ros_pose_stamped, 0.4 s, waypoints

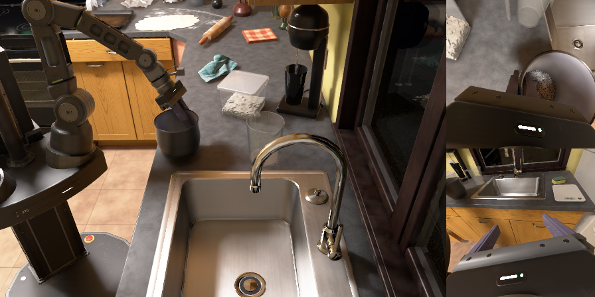R 494 -289 1077, 46 76 -46, 88 -47 10, 110. L 306 485 998, 48 23 -85, 42 -91 -1, 13. Camera 1251 -193 1758, -60 52 -60, 67 74 -4
right_pose: {position: {x: 0.4938, y: -0.2894, z: 1.0770}, orientation: {x: -0.720, y: -0.461, z: -0.465, w: 0.228}}
right_gripper: {position: 0.1100}
left_pose: {position: {x: 0.3060, y: 0.4849, z: 0.9981}, orientation: {x: -0.939, y: -0.204, z: -0.267, w: 0.066}}
left_gripper: {position: 0.0126}

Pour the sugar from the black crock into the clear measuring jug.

right_pose: {position: {x: 0.4937, y: -0.2899, z: 1.0768}, orientation: {x: -0.720, y: -0.461, z: -0.465, w: 0.228}}
left_pose: {position: {x: 0.3053, y: 0.4844, z: 1.0648}, orientation: {x: -0.938, y: -0.207, z: -0.270, w: 0.059}}
left_gripper: {position: 0.0000}
